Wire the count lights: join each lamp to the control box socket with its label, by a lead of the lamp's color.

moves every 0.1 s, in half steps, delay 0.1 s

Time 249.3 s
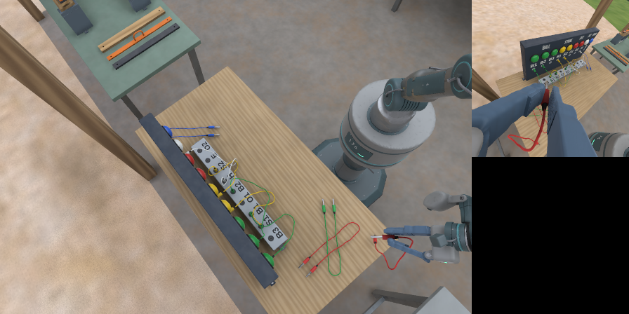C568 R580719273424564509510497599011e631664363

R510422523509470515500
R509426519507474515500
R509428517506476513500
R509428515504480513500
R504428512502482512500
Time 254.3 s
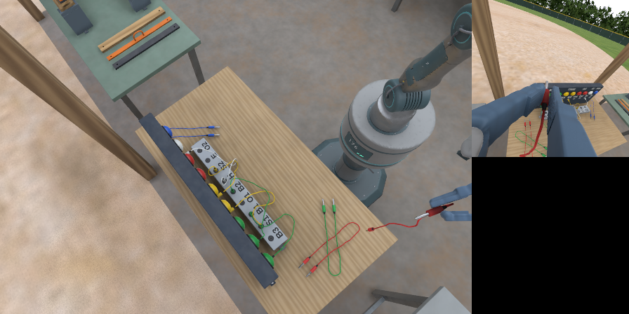C568 R583667279413542475473500596011e632657388

hold
hold
hold
hold
hold
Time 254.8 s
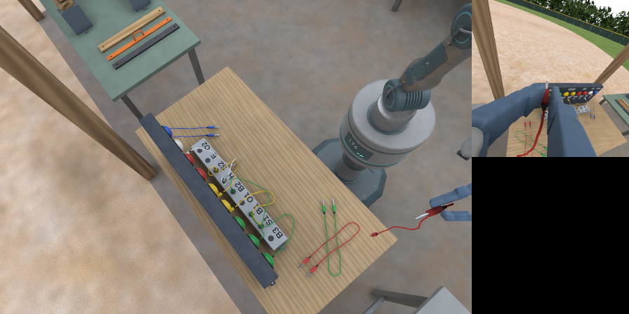C568 R583667279413542475473500596011e632657388

hold
hold
hold
hold
hold
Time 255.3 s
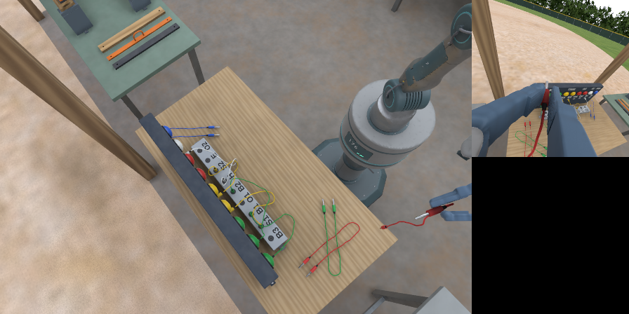C568 R583667279413542475473500596011e632657388

R491508518502498500500
R483520531506496501500
R476526538508492501500
R477526534508490499500
R479526530508490497500
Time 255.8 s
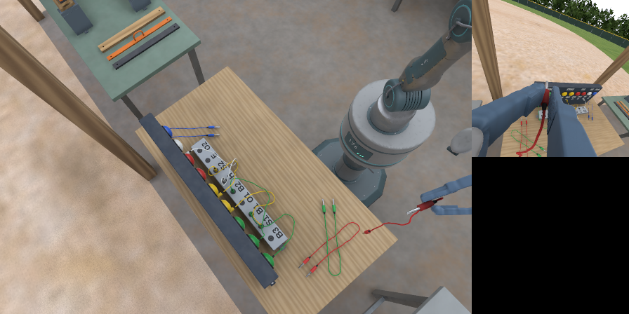C568 R579672284414543474469496595011e631656396

R479526532508490497500
R476526538506490497500
R469524548506492497500
R463524557506496497500
R458524564506498497500
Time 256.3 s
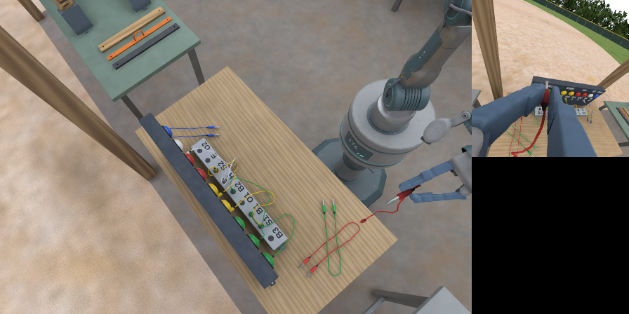C568 R572679293417546469461491592011e631656408

R454526568
R455526570504502499500
R455526570
R455526570504504497500
R455524570502504498500
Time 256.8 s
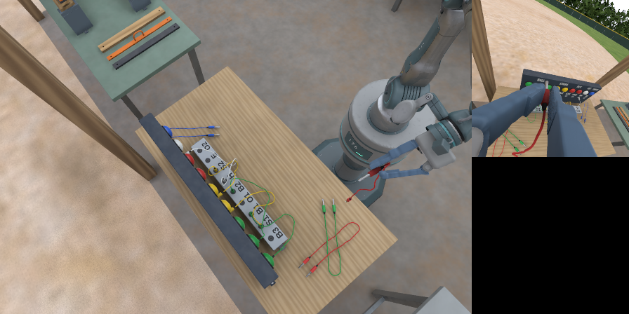C568 R560687310418548471461488591011e635658422

R455524570502506498500
R455526570502508498500
R453526571502508498500
R453524571502510500500
R451524571502510500500
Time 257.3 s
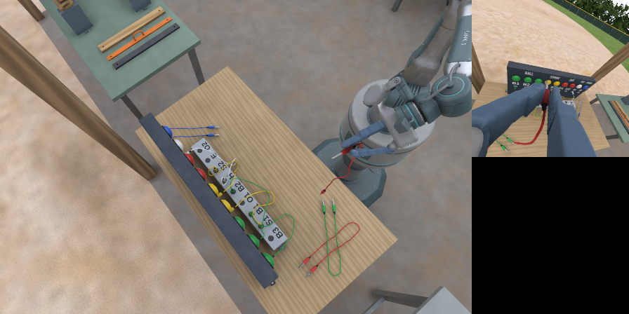C568 R548694327417550475465488593011e644660428

R452526567502510500500
R452528565502512498500
R453530560504512497500
R455534560504510497500
R457542558504506497500
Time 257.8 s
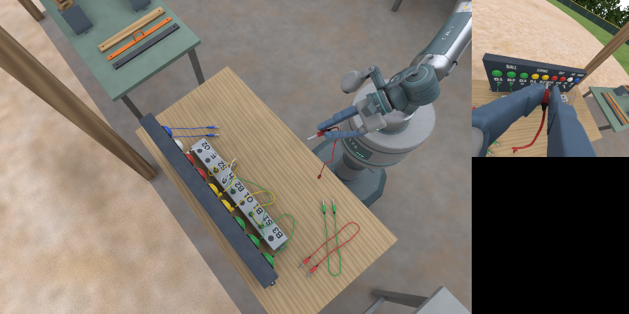C568 R535702344416552484473487596011e651661425

R461550557503504495500
R462560553503502493500
R462564551503502493500
R463568547503500493500
R464568542501500494500
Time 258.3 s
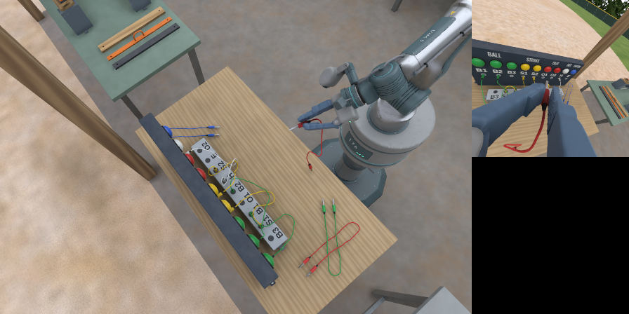C568 R524717357419557487475486596011e652659417

R464568538501498494500
R463566534501498492500
R462566531499498492500
R460566527497498494500
R460568525497496494500
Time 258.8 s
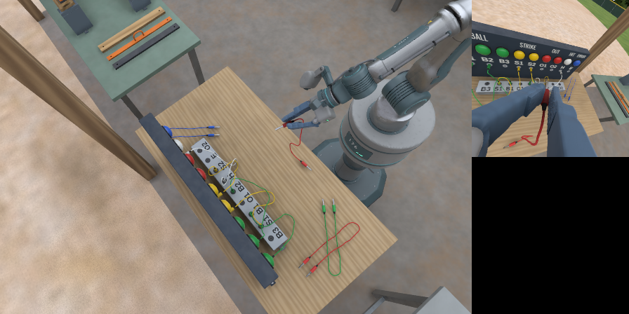C568 R514735366423562485472488595011e643657407

R461566521497496494500
R468552515497496496500
R475538510498498498500
R479530508498498498500
R477536506496496499500
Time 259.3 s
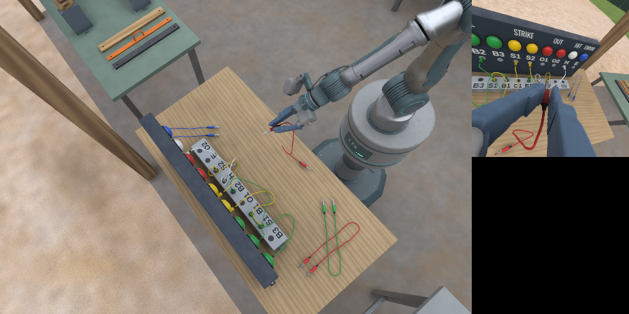C568 R505750369426564481469492595011e628656402

R468550501495492497500
R460560501493492497500
R453564498492492499500
R452564494492492501500
R450564490492492503500
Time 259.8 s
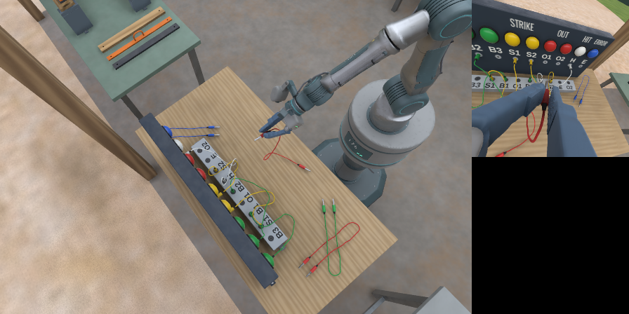C568 R494765369428564473462498593011e607659399

R447564486492492503500
R444564483491490506500
R444564483491490508500
R444562481491492510500
R443562477492492511500
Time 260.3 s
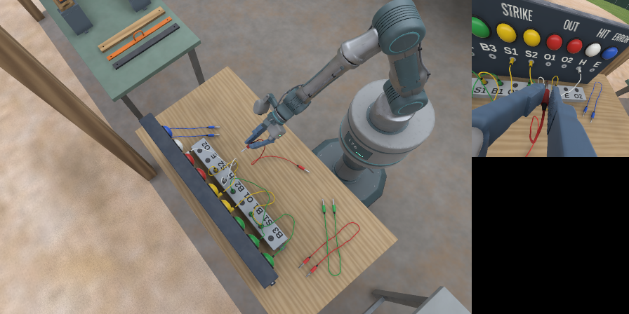C568 R480782365429559462455503589011e580670397

R441562471492492513500
R434562468492492515500
R429560465493492517500
R433558464494492515500
R451550474496494511500
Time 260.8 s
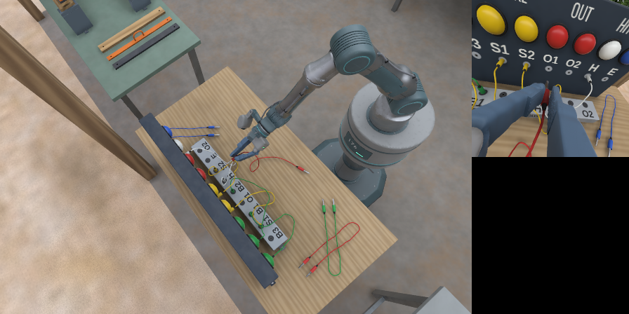C568 R462799357426548453448503585011e557689394

R466542481497496509500
R475532486
R469526483499500504500
R451518474499498506500
R444514467497496509500
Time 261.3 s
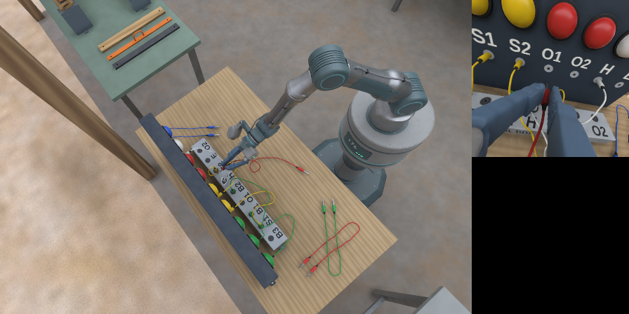C568 R452810352424543450446502584011e547701391

R459506474499498506500
R482498487
R497492494
R499494496
hold
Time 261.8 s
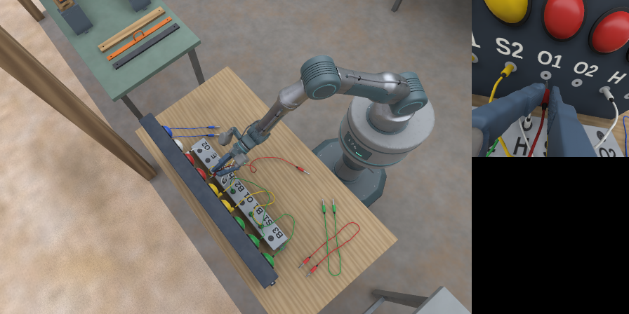C568 R444811348424540449445500583011e544705389

hold
R504498499
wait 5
R504496497
R505496495
hold
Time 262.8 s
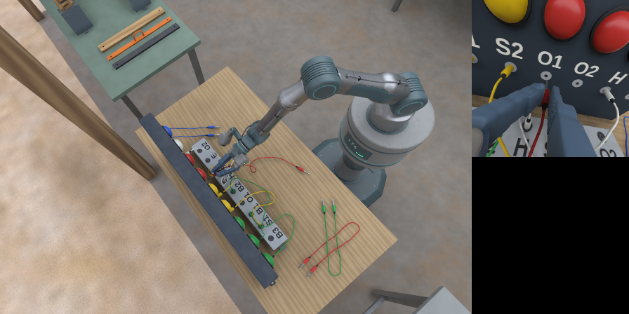C568 R444811347424540449445500583011e544706389

hold
hold
R497496492502500500500
R493496485504502497500
R491496485
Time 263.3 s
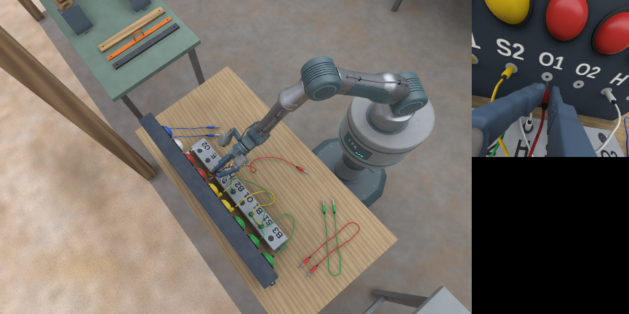C568 R443811345424541450445500583011e544706388

R492494489
R493496493
R495496493
R494496491
R492496491
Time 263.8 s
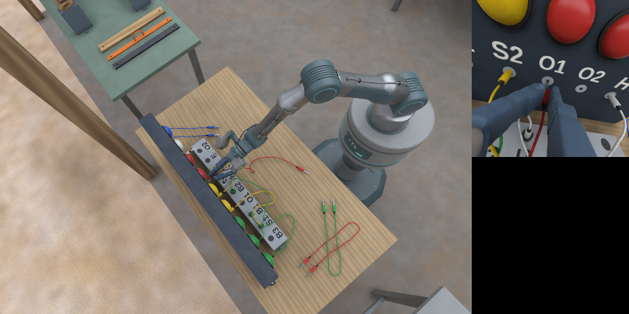C568 R440811343424542451445500584011e544707386

R495498495500500500500
hold
R504496499
hold
hold
R497496494
